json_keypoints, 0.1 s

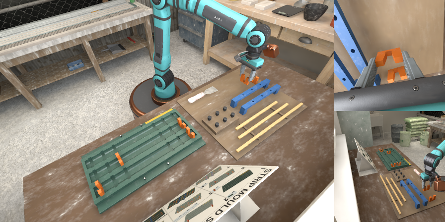R 667 -2 87, 0 0 -100, -91 40 0, 51. Base. Camera 822 -851 695, -45 50 -74, 80 59 -9
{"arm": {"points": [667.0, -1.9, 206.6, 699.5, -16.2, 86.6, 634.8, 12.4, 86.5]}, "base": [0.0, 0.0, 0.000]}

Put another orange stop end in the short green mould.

{"arm": {"points": [640.1, -63.3, 225.5, 668.0, -75.8, 105.5, 612.0, -51.1, 105.5]}, "base": [0.1, 0.0, 0.000]}
